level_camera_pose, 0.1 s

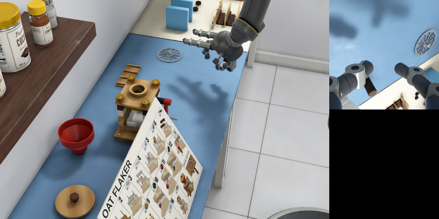R 178 1006 1378, -31 83 46, -73 -52 45, 33, tips 0 -30 176, 30 125 157, 0 27 178, -30 123 158. Base. Camera 1098, 0 67 74, 100 1 0
R545751595469583546427448545033t500500500i500500500m500500500r500500500 B500500500

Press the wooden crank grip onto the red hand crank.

R552751606485589543415466541034m500500499r500501499
